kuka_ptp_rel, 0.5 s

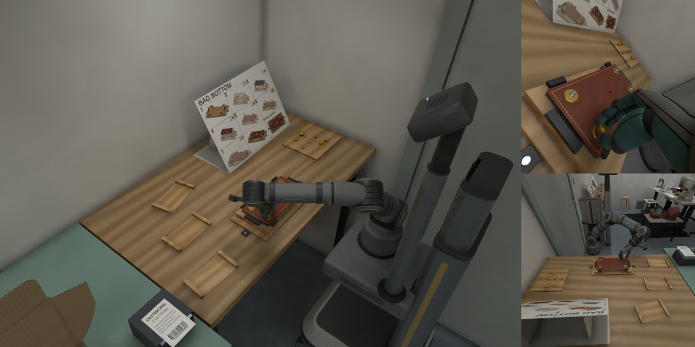R joints 88 -40 119 72 0 102 113, 358 273 56, 0 0 -100, 16 -99 0, 11, tips 8 28 104, 21 49 104, 6 54 106. Torso joints 342. Base. Camera -179 1008 1006, 46 -60 -65, -79 -62 1

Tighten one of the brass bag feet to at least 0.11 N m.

PTP_REL {A1 -18.40, A2 19.72, A3 -2.74, A4 22.08, A5 -19.86, A6 -25.94, A7 -18.39}
GRIP(17.9)
SET_thumb({thumb_x 0.6, thumb_y -4.3, thumb_z 0.3})
SET_index({index_x 0.5, index_y 4.1, index_z 0.5})
SET_middle({middle_x 0.3, middle_y 3.4, middle_z 0.4})
